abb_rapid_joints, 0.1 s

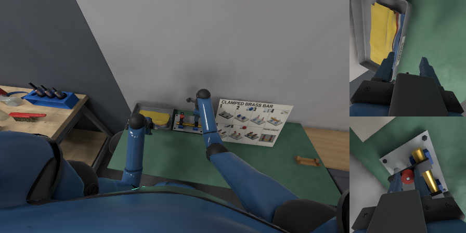R joints -15 33 76 0 -109 123, 602 -77 930, 0 0 -100, -95 31 0, 29. L joints 1 -4 134 0 -108 -86, 445 220 974, 38 0 -93, -92 -8 -37, 58. Torso joints 705. Base. Head 9 54. Camera 102 11 1621, 58 9 -81, 15 -99 0
T_ROB_R: MoveAbsJ [-14.9,32.8,76.3,0.1,-109.0,123.0], vmax, fine, tool0;
T_ROB_R: g_MoveTo 28.9;
T_ROB_L: MoveAbsJ [0.7,-3.6,133.6,0.1,-108.0,-85.9], vmax, fine, tool0;
T_ROB_L: g_MoveTo 58.4;
Set_torso [705.3];
Set_base [0.0,0.0,0.0];
Set_head [8.6,54.4];

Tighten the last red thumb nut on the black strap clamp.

T_ROB_R: MoveAbsJ [-14.9,32.8,76.1,0.1,-108.8,123.5], vmax, fine, tool0;
T_ROB_R: g_MoveTo 47.9;
Set_base [0.0,0.1,0.0];
